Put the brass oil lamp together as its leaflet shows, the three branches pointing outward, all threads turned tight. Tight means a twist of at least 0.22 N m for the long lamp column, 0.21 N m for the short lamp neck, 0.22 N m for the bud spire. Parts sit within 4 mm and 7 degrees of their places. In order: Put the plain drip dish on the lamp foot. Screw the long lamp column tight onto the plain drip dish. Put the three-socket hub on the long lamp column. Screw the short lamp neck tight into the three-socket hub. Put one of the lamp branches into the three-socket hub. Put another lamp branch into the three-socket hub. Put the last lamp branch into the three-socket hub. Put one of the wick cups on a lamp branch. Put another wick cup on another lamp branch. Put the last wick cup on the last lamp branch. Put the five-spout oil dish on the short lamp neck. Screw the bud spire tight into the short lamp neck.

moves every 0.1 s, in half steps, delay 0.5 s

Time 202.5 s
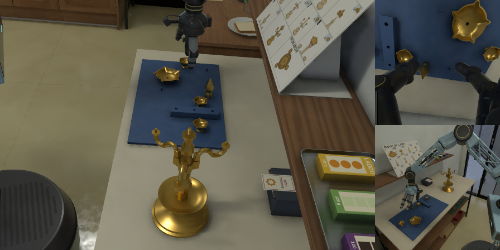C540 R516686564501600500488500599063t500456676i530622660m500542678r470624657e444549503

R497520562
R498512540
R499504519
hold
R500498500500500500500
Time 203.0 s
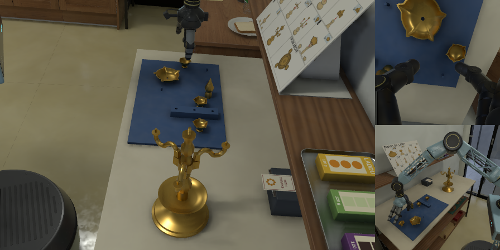C540 R515695595500600499493501600063t500456676i530622660m500542678r470624657e450562524

hold
hold
R500514500
R498530499500502500500
R498548499
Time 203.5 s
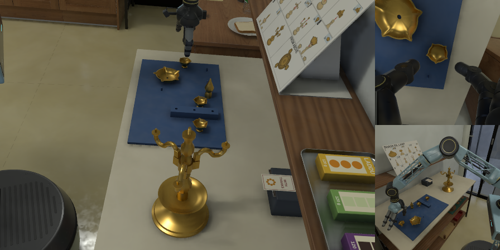C540 R514698605500600500494500600063t500456676i530622660m500542678r470624657e450566531

R498554499500502500500
R498548499
R500536500
R500526500
R500520500
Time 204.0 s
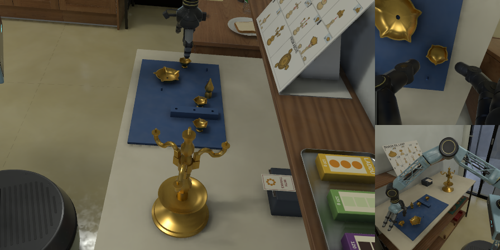C540 R514702605500600500495500600063t500456676i530622660m500542678r470624657e452569533

R498512499
hold
R500500500
hold
hold
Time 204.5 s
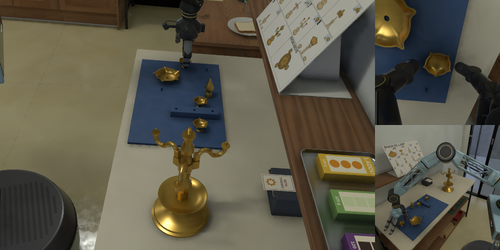C540 R514712604500600499495501600063t500456676i530622660m500542678r470624657e454574535

hold
Rt500504500i500503497m500496500
Rt500505500m500495500
Rt500505500m500495500
Rt500505500m500495500
Rt500505500m500495500
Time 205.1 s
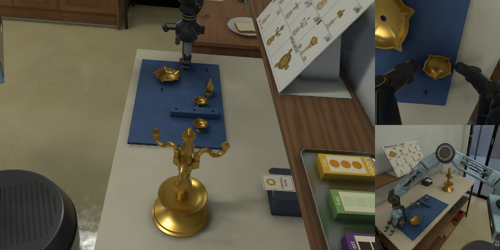C540 R514714604500600500495500600063t500456676i530622660m500542678r470624657e454575535

Rt500505500m500495500
Rt500505500m500495500
Rt500506500m500495500
Rt500501500m500499500
Rt500503499i500503497m500495499r500499501
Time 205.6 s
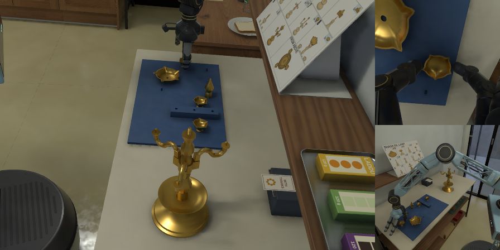C540 R514714604500600500495500600053t500461676i530621660m500537678r470624657e454575535

Rt500504498i500499501m500491497r500494505
Ri500495504r500493506
Rt500506499i500494505r500493506
Ri500494505m500493499r500492506
Ri500495504r500492506
Rr500493505
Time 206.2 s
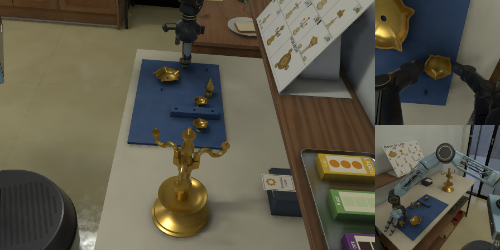C540 R514714604500600500495500600044t500465676i530621661m500533679r470625657e454575535

Rt500505499m500492498r500493504
R500492500
R500480500i500499501m500491498r500495503
R500462497r500494503
R499446494500502500500
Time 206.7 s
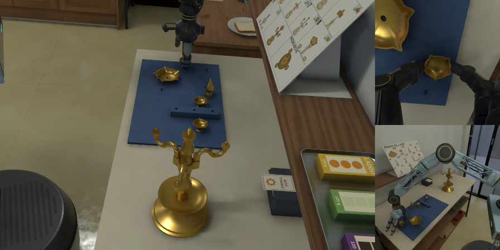C540 R514714604500600500495500600042t500466676i530614666m500532678r470614666e454575535

R497438470500506500500
R493442435500510500500r500497501e483442445
R491446404500514500500
R489446390500518500500
R487446389499518502500
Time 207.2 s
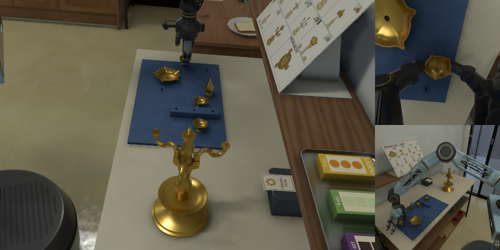C540 R514710604500600499495501600042t500466676i530611668m500532678r470605671e453573534

R487448389499518502500
R488450387499518502500
R488448387499518502500
R487446389499518502500
R488448387497518500500e454450437
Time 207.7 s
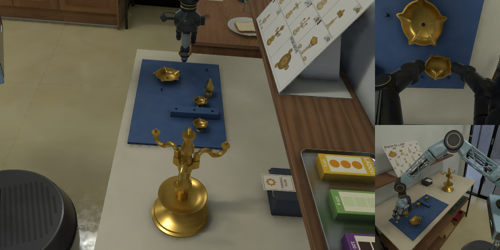C540 R512693583501600500507500600042t500466676i530611668m500532678r470599674e445552517

R488448387497518500500
R488448387499518502500
R487448389499518502500
R487448389499518502500
R488448387499518502500
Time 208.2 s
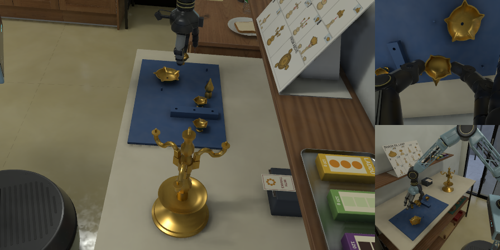C540 R508680554501600499524500597042t500466676i530611668m500532678r470599674e433537500

R488450387498518499500
R488452387498518499500
R487454386499518502500
R488460385499518502500
R487466382498520499500
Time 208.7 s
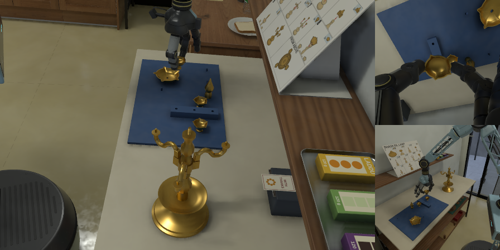C540 R505667527502600499538501593042t500466676i530611668m500532678r470599674e421527489

R487470382498520499500e463486466
R487472382500520500500e469492465
R487478379500520500500e475496467
R487484379497518500500e478498469
R487488379497518500500
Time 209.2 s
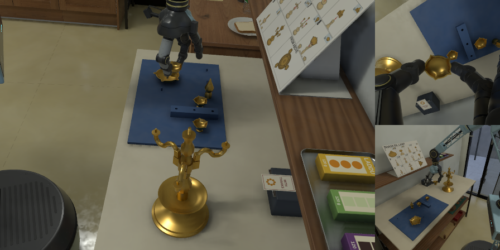C540 R502655496502600498553501585042t500466676i530611668m500532678r470599674e408519479

R487492379498520499500
R487496386498518499500
R487498399498516499500
R492500422498514499500
R494502444500510500500
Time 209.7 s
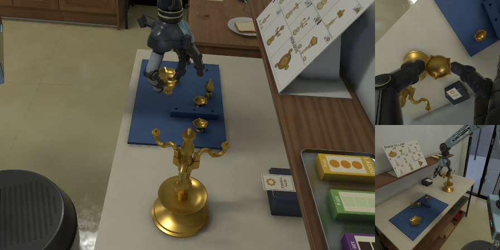C540 R498648461502600497568501573042t500466676i530611668m500532678r470599674e398517469

R495500469
R498498489498502499500
hold
hold
hold
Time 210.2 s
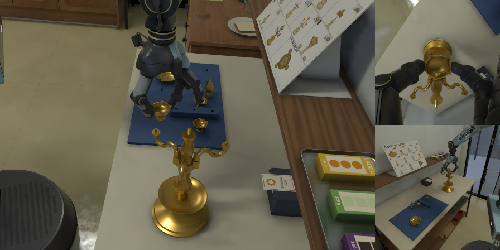C540 R495647436503600496578500563042t500466676i530611668m500532678r470599674e397518462

R492506507
R488514513
R491520513
R494524508
R498520503
